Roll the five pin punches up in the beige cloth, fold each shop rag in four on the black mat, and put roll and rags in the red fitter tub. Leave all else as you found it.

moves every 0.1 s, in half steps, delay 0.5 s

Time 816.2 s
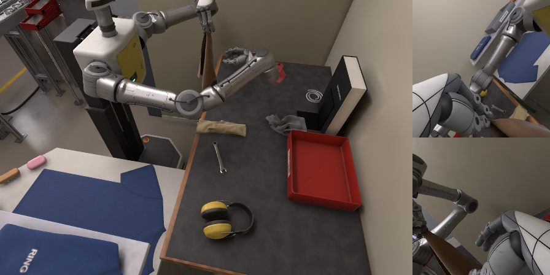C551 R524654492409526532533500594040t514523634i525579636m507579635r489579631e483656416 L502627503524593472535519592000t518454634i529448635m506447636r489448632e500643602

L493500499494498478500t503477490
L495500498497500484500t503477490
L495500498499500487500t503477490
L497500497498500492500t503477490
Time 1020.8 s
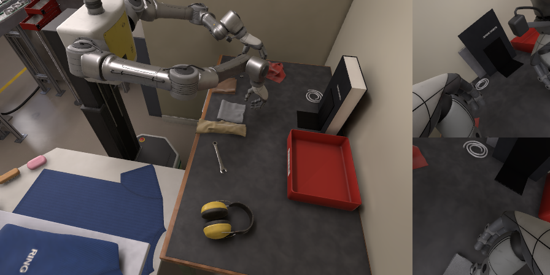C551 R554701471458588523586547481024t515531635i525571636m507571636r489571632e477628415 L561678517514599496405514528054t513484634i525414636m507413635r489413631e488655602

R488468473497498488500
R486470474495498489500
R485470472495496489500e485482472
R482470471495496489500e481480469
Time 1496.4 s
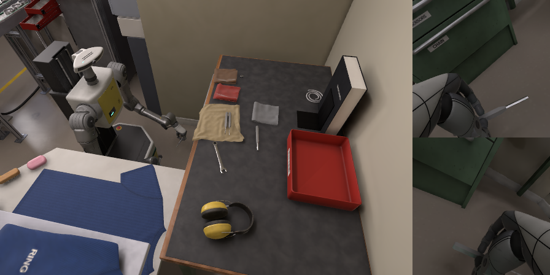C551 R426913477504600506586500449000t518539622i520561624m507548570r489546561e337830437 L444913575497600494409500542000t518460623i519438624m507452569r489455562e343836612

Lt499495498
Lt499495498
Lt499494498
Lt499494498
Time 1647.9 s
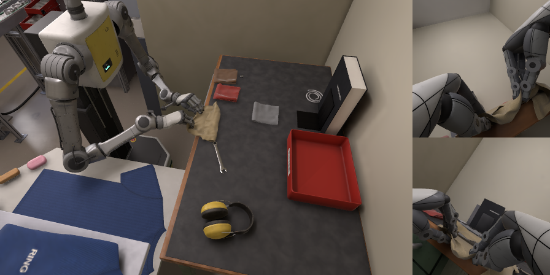C551 R480719450567571521572431506000t518547635i529552635m505552636r489551631e353718398 L490721470572542445462590519000t517458635i519443636m507446635r489448631e405725579

Rt503528488 L501502502499500503500t501489497
Rt503528487 L500500504502500505500t501489497r500501500
Rt503528487 L500498504504498509500e464510479
Rt503528487 L502496504505498511500t501488496
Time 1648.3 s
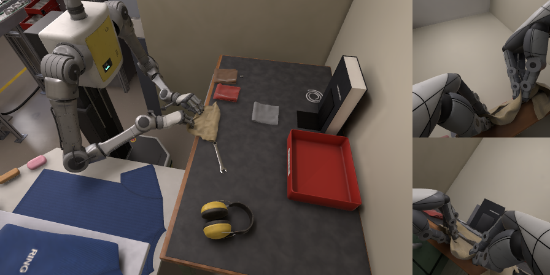C551 R480719450567571521572431506000t518547635i529552635m505552636r489551631e353718398 L490721470572542445462590519000t517458635i526445636m507445636r489447631e405725579

Rt503527487 L500494504508498512500t502488496
Rt503528488 L499492507508498512500t502486496r500502499e436514446
Rt503528488 L500488509505496511500t502485496i497508497m499505498e449510451
Rt503528488 L502490508506496508500t502484495i497509497m499505498e464506459
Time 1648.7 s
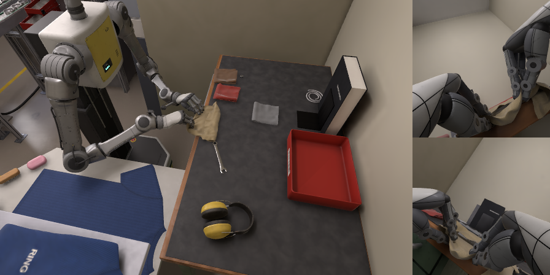C551 R480719450567571521572431506000t518547635i529552635m505552636r489551631e353718398 L490721470571546446458589520000t517459636i526446636m507444636r489446632e401726577

Rt503528487 L501490506506496508500t502483494i497510496m500506497e493500484
Rt503528487 L498490505507496510500t502483494i497511496r500501500e526498513
Rt503528487 L498496505507496510500t502481493i497511496m500506497e535496524
Rt503527487 L497498503506498508500t502479492i496511495
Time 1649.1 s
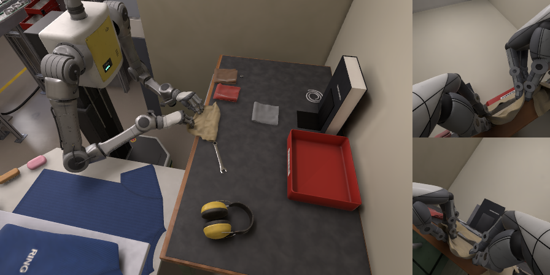C551 R480719450567571521572431506000t518547635i529552635m505552636r489551631e353718398 L490720472567555450449583524000t517458635i526445636m506445636r489448631e389729567

Rt503527488 L497496503t503478492i496512495r500501499
Rt503528488 Lt503478492m499507497r500502499
Rt503528488 Lt503477491i496514494
Rt503528488 Lt503476491i495515494r500501500
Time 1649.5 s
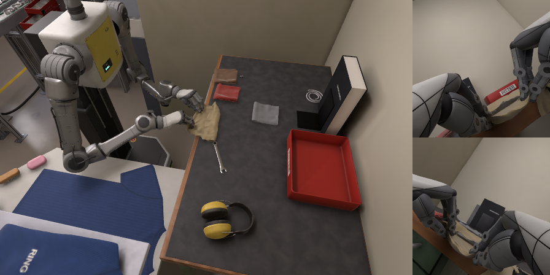C551 R480720450567571521572431506000t518547635i529552635m505552636r489551631e353718398 L490719473564562454444578527000t517458635i526446636m507446636r489449631e391729568

Rt503528487 Lt503475490m500507496
Rt503528487 Lt503474489i495516493r500501500
Rt503528487 Lt503473489i495517493m500508496
Rt503527487 Lt503472488
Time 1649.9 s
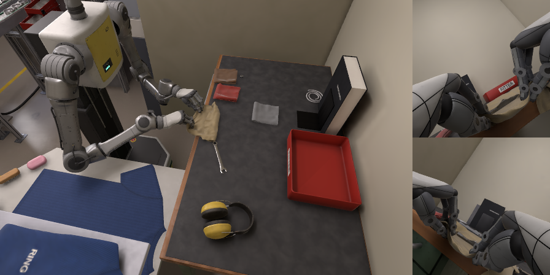C551 R480719450567571521572431506000t518547635i529552635m505552636r489551631e353718398 L490719473563563455442577528000t517457635i527445636m506446636r489450630e393728570

Rt503527488 Lt503471487m499509495r500501499
Rt503528488 L497498503t504471487
Rt503528488 Lt504471487
Rt503528488 L499498503t504471487
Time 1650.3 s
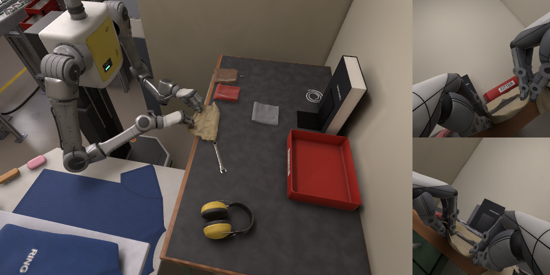C551 R480720450567571521572431506000t518547635i529552635m505552636r489551631e353718398 L490719473563563455442577528000t517457635i529447636m507446636r489451630e393728570

Rt503528487 L499498503t504471487
Rt503528487 Lt504471487
Rt503528487 Lt504471487
Rt503527487 Lt504471487
Rt503527488 Lt504471487
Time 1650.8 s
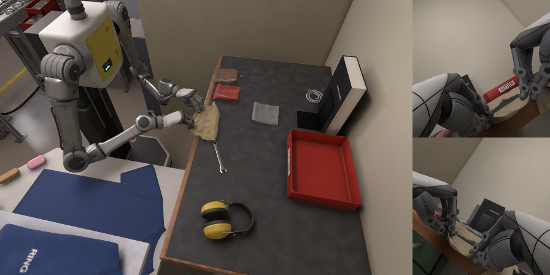C551 R480719450567571521572431506000t518547635i529552635m505552636r489551631e353718398 L490719473563563455442577528000t517457635i529448635m508446636r489452629e393728570

Rt503528488 Lt504471487
Rt503528488 Lt504471487
Rt503528488 Lt504471487
Rt503528487 Lt504471487
R500496504499502498500t502522490i493490495m501494496r500502500 Lt504471487
R503492507498504495500t500507496i495500499m501503498r500508500 Lt504471487
R503492507497506493500t499493499i497509500m501511500r500512500 Lt504471487
R502496505497506493500t499493500i499505500m501504500r500504500 Lt504471487
R503498503499506494500t499497501i498499499 Lt504471487
R504498500499506494500t500498501i499501500m500501500r500501500 Lt504471487
R503498501497506493500t499496500i499505500m500505500r500506500 Lt504471487
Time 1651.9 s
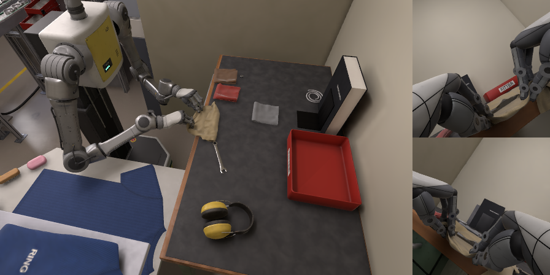C551 R480719451568571520571430506000t518547635i527553635m506553636r489552631e353719400 L490719473563563455442577528000t517457635i529448635m508446636r489452629e393728570

R503496503497506493500t500497500i500504500m500503500r500503500 Lt504471487
R505496502498506492500m500502500r500502500 Lt504471487
R503496503499506494500 Lt504471487
R503498501498504496500t500497500i500503500m500504500r500504500 Lt504471487
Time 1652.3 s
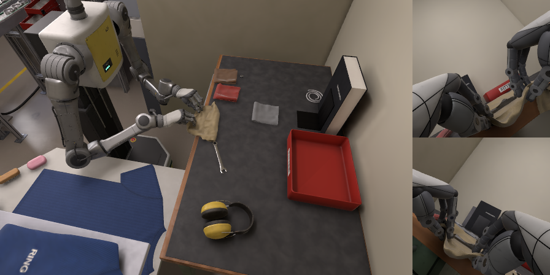C551 R481718451572568516568427504001t517542635i525558636m507558636r489558631e351722408 L490719473563563455442577528000t517457635i529448635m508446636r489452629e393728570

R504498500t500499500i500501500m500501500r500501500 Lt504471487
R505498498t500497500i500503500m500503500r500503500 Lt504471487
R506498495501500497500t500500499i501500500m500499500r500499500 Lt504471487
R506498493t499497500i500503500m500503500r500503500 Lt504471487
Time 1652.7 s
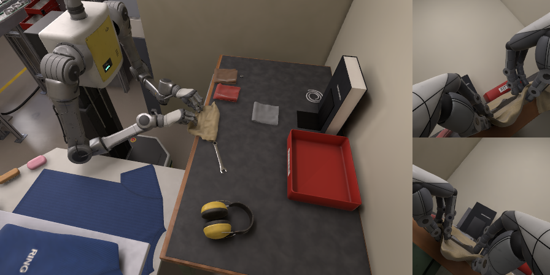C551 R483718451576564512564423502007t517539635i524562635m507562636r489563631e349725417 L490719473563563455442577528000t517457635i529448635m508446636r489452629e393728570

R506500493t500500499i500501500m500500499r500499500 Lt504471487
R507500492t499497500i500503500m500504500r500504500 Lt504471487
R507500492499500498500t499494500i500506500m500506500r500506500 Lt504471487
R502500490t498491500i500509500m500510500r500510500 Lt504471487
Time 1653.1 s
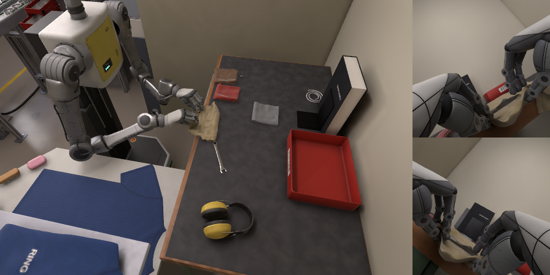C551 R484718450577563510563423502011t516537635i525564635m507565636r489565631e350726418 L490719473563563455442577528000t517457635i529448635m508446636r489452629e393728570

R497500488t498489500i500511500m500511500r500511500 Lt504471487
R497498488501500497500t499491500i500509500m500509500r500509500 Lt504471487
R497498488 Lt504471487
R495500489i500502500 Lt504471487
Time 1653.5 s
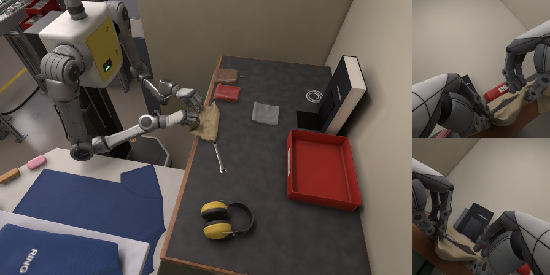C551 R486718448578562511563422501015t516535634i525567635m507567635r489567631e351726418 L490719473563563455442577528000t517457635i529448635m508446636r489452629e393728570

R496500486499500498500t500501500i500499500m500499500r500499500 Lt504471487
R496498486t500499500i500501500m499500500r500501500 Lt504471487
R495498489i500501500r500501500 Lt504471487
R495500489501500497500i500501500m500501500r500501500 Lt504471487
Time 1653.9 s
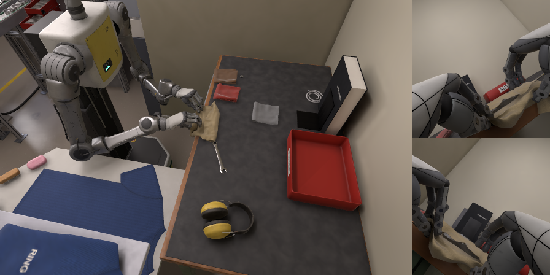C551 R486718446578561511561421501039t514523634i525579635m507579635r489579631e350726418 L490719473563563455442577528000t517457635i529448635m508446636r489452629e393728570

R496500486 Lt504471487
R496500486 Lt504471487
R497498488499502498500 Lt504471487
R497498488 Lt504471487
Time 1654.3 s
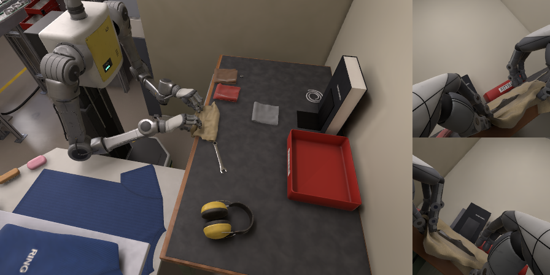C551 R486718443579561511561421502041t514522634i525580635m506579635r489580631e349725417 L490719473563563455442577528000t517457635i529448635m508446636r489452629e393728570

R495498489 Lt504471487
R495498489 Lt504471487
R495498489 Lt504471487
R495498489 Lt504471487
